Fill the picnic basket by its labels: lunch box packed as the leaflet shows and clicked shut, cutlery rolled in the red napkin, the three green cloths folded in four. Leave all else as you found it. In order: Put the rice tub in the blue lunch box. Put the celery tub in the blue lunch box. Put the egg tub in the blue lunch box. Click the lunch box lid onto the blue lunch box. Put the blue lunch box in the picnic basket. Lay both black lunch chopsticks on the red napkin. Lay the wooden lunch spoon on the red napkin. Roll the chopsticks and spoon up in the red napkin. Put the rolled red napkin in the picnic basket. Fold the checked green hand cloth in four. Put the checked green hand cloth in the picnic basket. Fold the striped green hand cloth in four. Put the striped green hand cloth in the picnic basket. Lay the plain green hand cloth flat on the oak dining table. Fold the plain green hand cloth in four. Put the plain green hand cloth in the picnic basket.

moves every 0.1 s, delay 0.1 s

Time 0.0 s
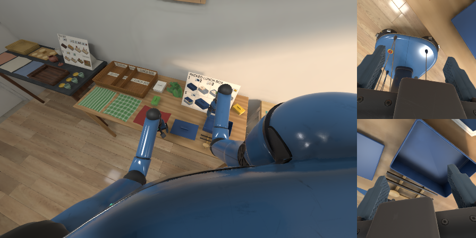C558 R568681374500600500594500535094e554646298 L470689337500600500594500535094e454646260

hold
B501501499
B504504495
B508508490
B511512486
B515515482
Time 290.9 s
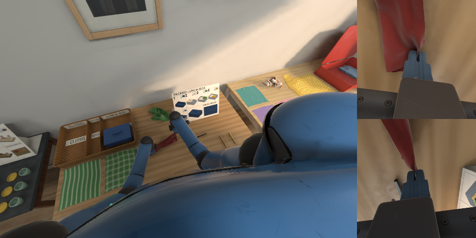C558 R496716351500600500465500594002e537650283 L451738319500600500534500406003e448651244

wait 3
R500499500 L498495502
R500498500 L496489505
R500497500 L495485506
R500496500 L494484507
R500496500 L493482508
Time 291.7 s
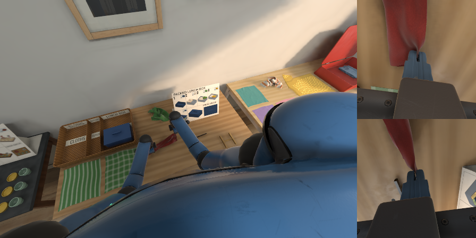C558 R496716351500600500465500594002e537650283 L450734320500600500534500406003e448651244

R500496500 L492480509
R500496500 L492479510
R500496500 L492478510
R500496499 L492478510
R500496499 L492479510
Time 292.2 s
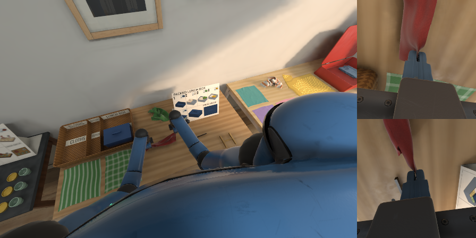C558 R496713351500600500465500594002e537650283 L446723325500600500534500406003e447650246

R500496500 L493481508
R500496500 L494483507
R500497500 L495486507
R500498500 L496488506
L497493502
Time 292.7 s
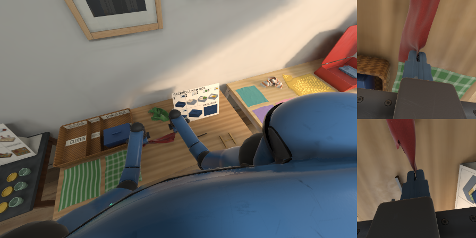C558 R496711351500600500465500594002e538650283 L442712330500600500535500406003e446649251

L499498501
hold
hold
hold
hold
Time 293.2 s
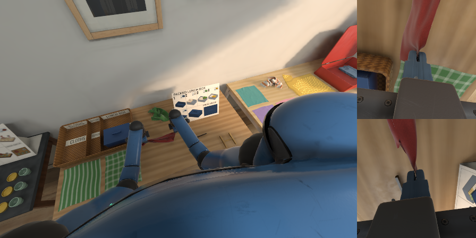C558 R496711351500600500465500594002e537650283 L441711331500600500534500406003e446649251

hold
hold
hold
hold
hold
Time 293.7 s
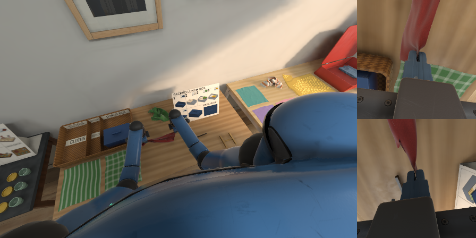C558 R496711351500600500465500594002e537650283 L441711331500600500534500406003e446649251

hold
hold
hold
hold
hold
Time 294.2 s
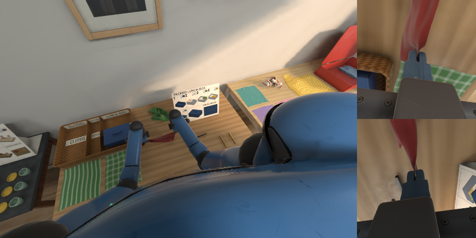C558 R496711351500600500465500594002e537650283 L441711331500600500534500406003e446649251

hold
hold
R499499499 L502506497
R498498499 L504514495
R496497498 L506520493
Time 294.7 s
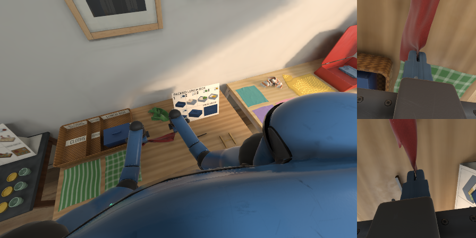C558 R496711351500600500465500594002e537650283 L442712331500600500534500406003e446649251

R495497498 L507522492
R495497498 L507524491
R495497498 L507525491
R495497499 L508525491
R495497499 L508523491
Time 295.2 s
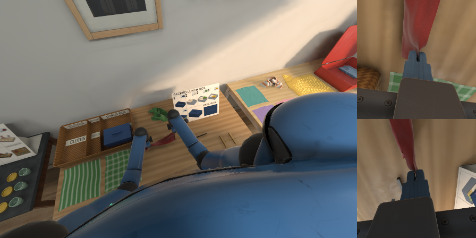C558 R493710350500600500465500594002e537650283 L446727326500600500534500406003e447650248

R496497498 L506520492
R497498498 L504516494500500500511
R498498499 L502508497
R498496499 L501502499500500500531
R498495499
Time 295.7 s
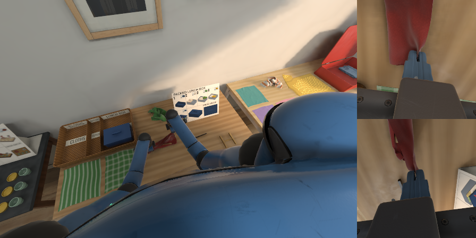C558 R492709349500600500465500594002e536650283 L448735323500600500535500406003e448650247

R498496499 L500499500500500500539
R498496500 L500499500
R498496500 L500499500500500499513
R496494499501500501500 L497498499501500498500
R493491498502500502500 L493496498502500497505
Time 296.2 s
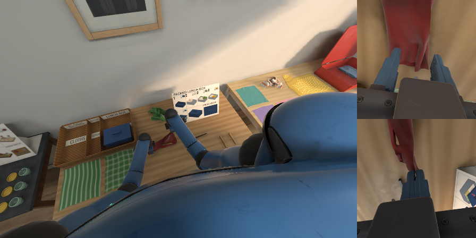C558 R490706349500600500465500594002e536650283 L448735323501600500535500406050e447650246

R490489498503500503500 L491494496502500496500
R488487498504500503500 L489492496501500495505
R487485498505500504500 L488492495501500495500
R486484498505500504500 L487491495502500494506
R486484498505500504500 L486491495503500494500
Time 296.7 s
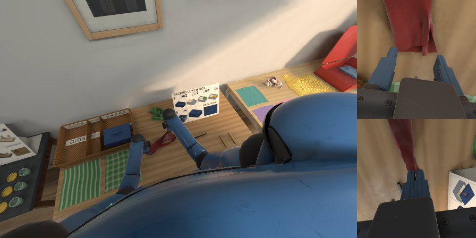C558 R484699348493599508466490593002e536650281 L442731321509600503534500406065e446651242

R485483498505500505500 L486490494503500494506
R484482498505500505500 L485490494502500494500
R484481498505500505500 L485490495502500493505
R484482498505500505500 L486490495502500493500
R486484498505500504500 L487491495502500494505
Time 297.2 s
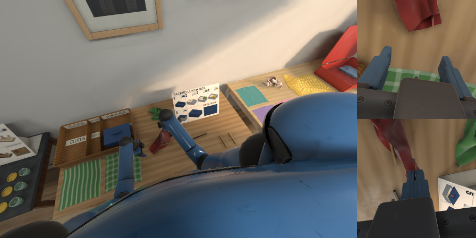C558 R476690347486598516467480592002e536651279 L435726318521597508534500406077e444652238

R487485498505500503500 L488492496502500495500
R488486499504500503500 L489492496502500495503
R490488499504500503500 L490493496501500496500
R492491499503500503500 L492495497501500497500
R495494499 L496497499
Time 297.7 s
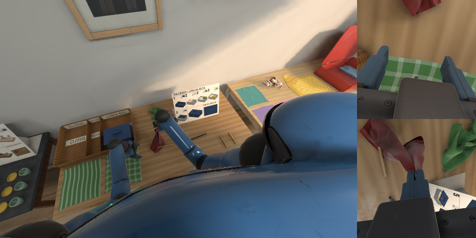C558 R469682346480595525469470590002e535651278 L428722315531594511534500406085e443652237

hold
hold
hold
hold
hold
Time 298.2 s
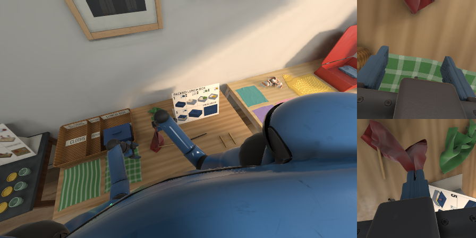C558 R468681346478594526469468590002e535651278 L427721315532594512534500406085e443652237

hold
hold
hold
hold
hold
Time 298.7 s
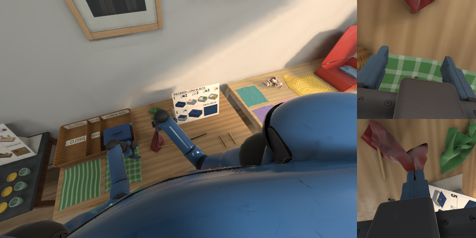C558 R468681346478594526469468590002e535651278 L427721315532594512534500406085e443652237

hold
hold
hold
hold
hold
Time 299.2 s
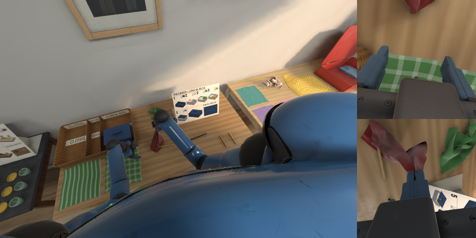C558 R468681346478594526469468590002e535651278 L427721315532594512534500406085e443652237

hold
hold
hold
R498494502501501502500
R496487503502502503500
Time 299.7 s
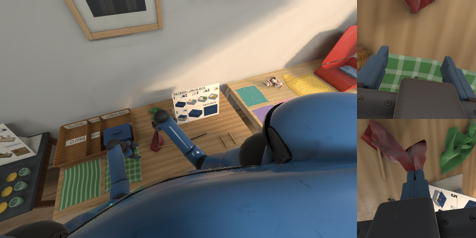C558 R468681346478594526469468590002e535651278 L427721315532594512534500406085e443652237

R495483503503503503500
R494482504503503504500
R494480504503504505500
R494478505503504506500
R493478505503504506500
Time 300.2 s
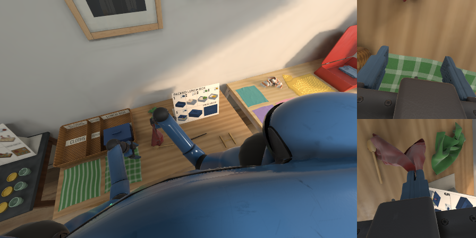C558 R465672348473591532477462590002e534650279 L427721315532594512534500406085e443652237

R493478505503504506500
R494480504504504505500
R494481504503504504500
R496484504502503504500
R498488503502503504500
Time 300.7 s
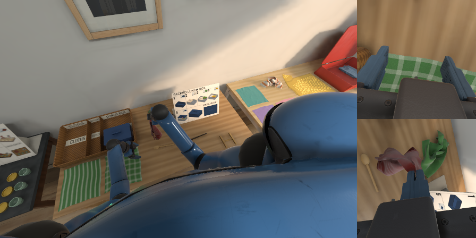C558 R461659351466585540489454588002e531649281 L427721315532594512534500406085e443652237

R501492502501504503500
R504495501499505503500
R507497501498506503500
R509499501497507504500
R510499501497508505500
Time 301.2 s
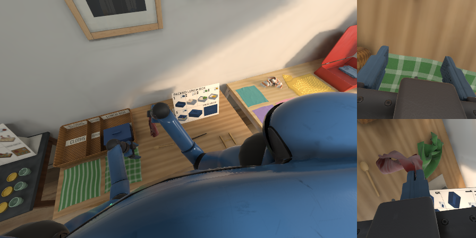C558 R462656352465584542499455589002e532650280 L427721315532594512534500406085e443652237

R510499502497509505500
R511499502497510505500
R513499502497511505500
R513498502497511505500
R513498502496511506500
